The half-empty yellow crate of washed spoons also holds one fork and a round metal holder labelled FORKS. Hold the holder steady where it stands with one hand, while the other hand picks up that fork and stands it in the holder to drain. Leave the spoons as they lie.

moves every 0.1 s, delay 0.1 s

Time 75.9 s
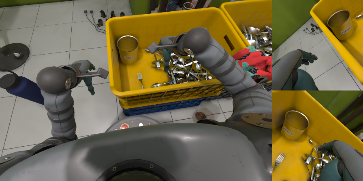C568 R528599329500600500484500599096t515488623i521606624m504606625r487607622l472604602e587580279 L453602304500600500516500401096t515512623i521394624m504394625r487393622l472396602e437605244

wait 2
Li501500500r500511501l500502501
Li502500500m501500500r500542494l502524507
Li502500500m502500500r502563467l506554496
Lr503551448l507561468
Ll505539455
Ll501511465
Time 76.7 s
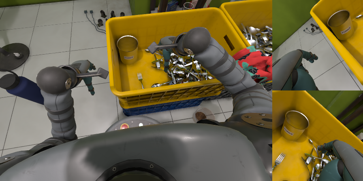C568 R528599329500600500484500599096t515488623i521606624m504606625r487607622l472604602e587580279 L453602304500600500516500401096t515512623i523394624m506394625r489457591l477450598e437605244

Ll500499484
Lr500499495l500499494
Rm500498500 Ll501500497
Ri498500500m500481499r500489501l500498501
Ri496500500m500456485r500458494l502476507
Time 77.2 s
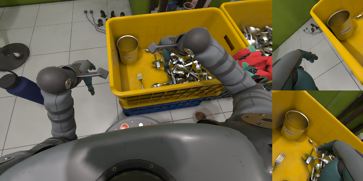C568 R528599329500600500484500599096t515488623i521606624m504606625r487607622l472604602e587580279 L453602304500600500516500401096t515512623i523394624m506394625r490460567l479461560e437605244

Ri495500500m502445462r502437467l506446496
Rm502459456r503449447l507439468
Ri498500500m502482469r502477457l505461455
Rl501489465
Rm500499494r500500496l500500486
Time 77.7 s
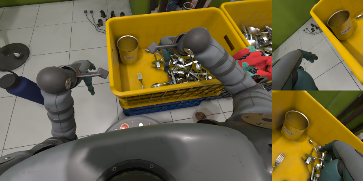C568 R528599329500600500484500599071t515488623i516604624m506544581r490540574l479538577e587580279 L453602304500600500516500401096t515512623i523394624m506394625r490460566l479461560e437605244

Rm500500495r500500498l500502495
R500497499r500500498l500501497 L500498499
R500492499r500500498e500493500 L500492499e500492500
R500485500r500500498l501500498e500485500 L500485500e500484499
R499479500r500500498e499480501 L500479500e500479501
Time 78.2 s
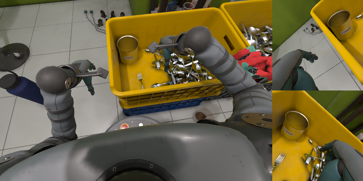C568 R528598329500600500484500599072t515488623i515605624m506544574r490540569l478539561e587579279 L453601304500600500516500401096t515512623i523394624m506394625r490460566l479461560e437604244

R499474499e499478503 L500474499e484473506
R500474499r500501499e499477502 L500474499e485473504
R500477499r500501499e500478501 L499477499e495477501
R500478499e500479500 L500478499e497478500
R500478499e500478500 L500478500e498478500
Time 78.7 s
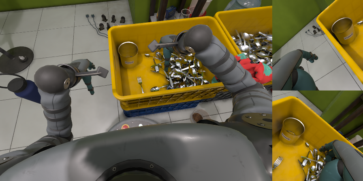C567 R528597333500600500485500599072t515488623i515605624m506543574r490540567l479539560e586579283 L452601309500600500514500401096t515512623i523394624m506394625r490460566l479461560e431603251

R500477500e500478501 L500477500e494476502
R500478500e500478501 L500478499e499478500
R500478499e500479500 L499478499e504480499
R500481499e500480498 L500481499e521486495
R500487499e501483497 L500487499e518489492
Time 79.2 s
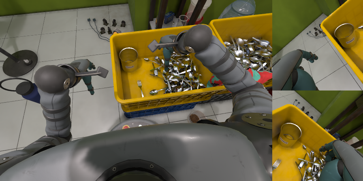C568 R527600329500600500482500598072t515488623i515605624m506543574r490540566l479539560e586582281 L452603303500600500517500402096t515512623i523394624m506394625r490460566l479461560e432606244

hold
hold
hold
hold
hold
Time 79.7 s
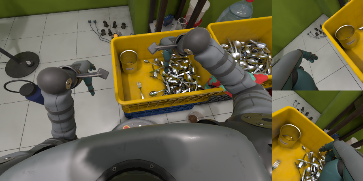C567 R531601332500600500483500599072t515488623i515605624m506543574r490540566l479539560e590582282 L456604306500600500517500401096t515512623i523394624m506394625r490460566l479461560e440607246

R499502499500498500500t500503501i500498501 L502500503t500497501i500506501m500503500
R498505498500494500500t500508501i500492501 L504501507501500500500t500492501i500511501m500508500
R497511496499490501500t500511501i500488501 L508502512501500499500t500488501i501514501m500512500e498498507
R496516495498486502500t500512500i500489500 L511503516501500499500t500488500i501512500m500512500e495496511
R495519495497484501500t500512500i500493499 L512504519502500499500t500489500i500511500m500512500e499497511
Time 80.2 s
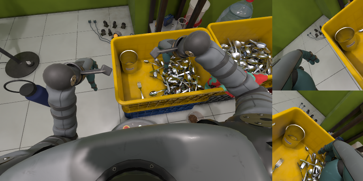C567 R530605331499600499472501596056t515497624i515594627m506543574r490540566l479539560e592582280 L458605311501600501517500401081t515502624i524408626m506404625r490460566l479461560e440606247

R495520494498483501500t500512500i500492499 L513504519502500499500t500488500i500511500m500512500e504498510
R494520494498483502500t500514500i500488500 L514505519502501498500t500486500i500512500m500512500e501497511
R495519494498483502500t500513500i500488500 L513505520t500488500i500512500m500512500e497495512
R495519494498483501500t500511500i500488500 L512506520502500499500t500489500i500512500m500512500e500496511
R495520494497483501500t500501500i500496500 L513506520503500499500t500490500i500506500m500511500e500496511
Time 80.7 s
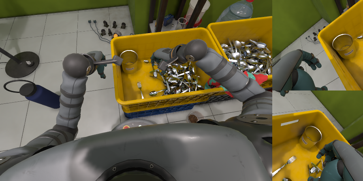C567 R527616328498600493443504582029t515517624i516578625m506543574r490540566l479539560e596581274 L466608322503600503516503401044t515484624i524426626m506423625r490460566l479461560e440604254

R494520495497483502500t501508499i501489499m500500499r500500498l500500499 L513506519502500499500t500492500i500504500m500505500e498495512
R494519495498482502500t500499500i500498500m500500501r500500499l500499500 L512507519502500499500t500497500m500504500e500495511
R494519494498482501500t499503500i499497500m500500501 L512508519502500498500i500503500e500495511
R494519494498483501500t500507499i500493499m501500500 L513508519502500498500t501492498i499505499m500506499r500500498l500499498e498493512
R494519494498483502500t502524494i503477493m500500497r500500498l500501498 L512508519502500499500t500499500i500499500m501500500r500500499l500499500e497492513
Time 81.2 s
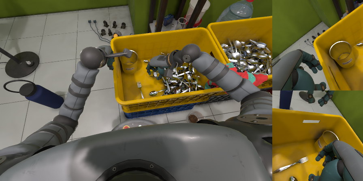C567 R524627325499599487419506558021t515521624i515571625m506543574r490540565l479539559e595582274 L473612333505600506516506401028t515476624i524433626m506432625r490460566l479461560e440602260

R494520494498483502500t500502500i500498500m500501500r500500501l500501500 L512508519502500499500i500498500e498492513
R494520494498483501500t499493502i498509502m500500501r500500501 L512508519502500498500r500500501l500500501e498491513
R494519494498482501500 L513509518502500498500m500499500e499491513
R495519494498482501500i499506501 L512510518502500499500e500491513
R495520494498483501500 L512510518502501499500e502491513
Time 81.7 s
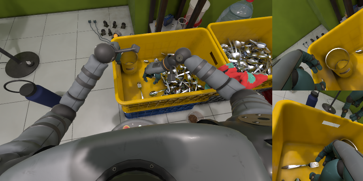C567 R521638321501598483404506528018t515524625i515570625m507544574r490540566l479540559e590585277 L480617344507599509516508402028t515475624i524432625m507432625r490460566l479461560e439597268

R494520494498483501500 L512509518502501499500e506494511
R494520494497482501500 L512510518502500498500e511496509
R495520495498482501500 L512511518
R495519495498483501500 L511511518502500499500
R495517495498485501500 L510510516
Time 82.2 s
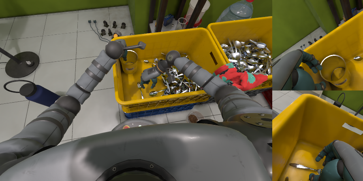C567 R518651318506597478400504492019t515523625i515570625m507543574r490540566l479540559e578590283 L487624356509599512515511402028t515475624i524432625m507432625r490460566l479461560e445593274

R495515495498487501500 L509508513502500499500
R496510496499491501500 L506505509
R498506497500495501500 L503503505
R499502499500497500500
L500500500
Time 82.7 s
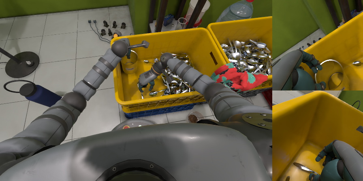C567 R517656316507597477403502477019t515523625i515570625m507543574r490540566l479540559e573592286 L491627361510599513515512402028t515475624i524432625m507432625r490460566l479461560e448592276

hold
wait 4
L499499498
hold
hold
hold
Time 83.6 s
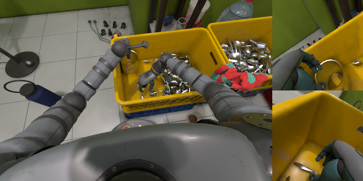C567 R516656316508597477403502476019t515523625i515570625m507543574r490540566l479540559e572592286 L490627360510599514516512402028t515475624i524432625m507432625r490460566l479461560e448592276

R500501499 L500503500
R499504498 L501508500501500499500
R497507497 L502516499501499497500
R497510496 L501522499501497495500
R497511496500501500500 L501525500501497495500
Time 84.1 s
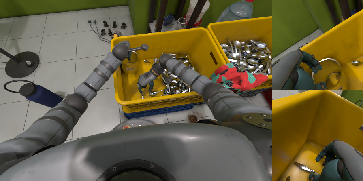C567 R516658316508597477403502476019t515523625i515570625m507543574r490540566l479540559e572592286 L491632361512598514517512402028t515475624i524432625m507432625r490460566l479461560e449594275

R497512496 L501527500501498496500
R496512496 L500527499
R496512496499500500500 L500526499
R497512496499501500500 L500524499
R497512497 L500521499t500497500i500503500m500503500
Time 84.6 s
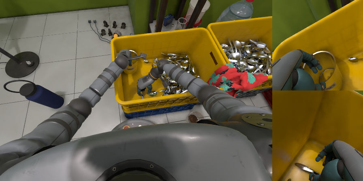C567 R514665314507597476403502477019t515523625i515570625m507543574r490540566l479540559e568594285 L492647361517597516520512403028t515475624i524432625m507432625r490460566l479461560e452596272

R497512497499501499500 L500514499t500495500i500505500m500505500
R497512497 L500508500t500495500i500505500m500505500
R497512498 L499503500t500495500i500505500m500505500
R498512498 Lt500496500i500505500m500505500
R498511498 Lt500496500i500505500m500505500
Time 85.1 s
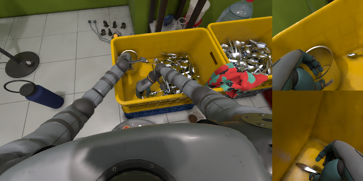C567 R513673312508596475402502478019t515523625i515570625m507543574r490540566l479540559e563596285 L492653361516597516520512403016t515469624i524438626m507438625r490460566l479461560e455596272

R499509498 Lt500496500i500506500m500505500
R500506499 Lt499500500i500506500m500505500
R500503500 Lt500501500i500506500m500505500
R499501500 Li500506500m500505500
Lt500497499i500502499m500501499
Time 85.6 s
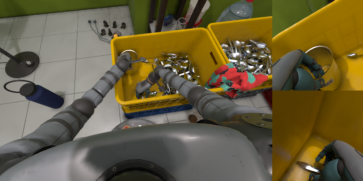C567 R512677312508596475402502479019t515523625i515570625m507543574r490540566l479540559e560597285 L492653361516597516520512403006t515467625i524446626m507446625r490460566l479461560e455596272

Lt500491498i499503498m499502498r500500499l500500499
Lt500494500i500502499m500502500r499500500l500501500
Lt500499499i500503499m500500501
Lt501495498i500504498m500501499r500500499l500500499
Lt501490496i499506498m499503498r500500497l501500497
